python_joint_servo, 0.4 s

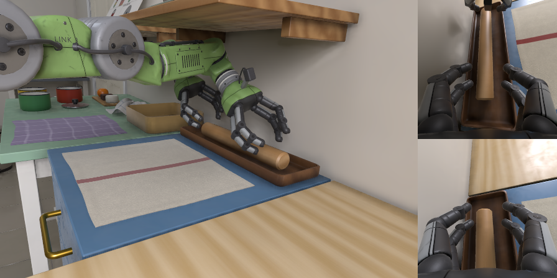R joints -19 38 40 17 86 127 -21, 661 -194 875, 11 -74 -66, -96 10 -27, 55, tips 18 -36 147, 18 35 147, -18 35 147, -18 -35 147. L joints 4 34 47 13 83 -109 20, 684 55 875, 11 -74 -66, -96 9 -27, 55, tips 18 36 147, 18 -36 147, -18 -36 147, -18 35 147. Torso joints 597. Base. Camera 178 -600 1049, 59 76 -28, 80 -60 4
right.servo_j([-0.332, 0.658, 0.706, 0.302, 1.504, 2.216, -0.366])
right.gripper.move(0.055)
right.move_thumb(0.018, -0.036, 0.147)
right.move_index(0.018, 0.035, 0.147)
right.move_middle(-0.018, 0.035, 0.147)
right.move_ring(-0.018, -0.035, 0.147)
left.servo_j([0.076, 0.599, 0.825, 0.227, 1.456, -1.902, 0.350])
left.gripper.move(0.055)
left.move_thumb(0.018, 0.036, 0.147)
left.move_index(0.018, -0.036, 0.147)
left.move_middle(-0.018, -0.036, 0.147)
left.move_ring(-0.018, 0.035, 0.147)
torso.move(0.597)
base.move(0.000, 0.000, 0.000)

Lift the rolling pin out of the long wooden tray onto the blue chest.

right.servo_j([-0.327, 0.669, 0.659, 0.354, 1.516, 2.201, -0.372])
left.servo_j([0.073, 0.618, 0.787, 0.251, 1.440, -1.883, 0.346])
left.move_thumb(0.018, 0.035, 0.147)
left.move_ring(-0.018, 0.036, 0.147)
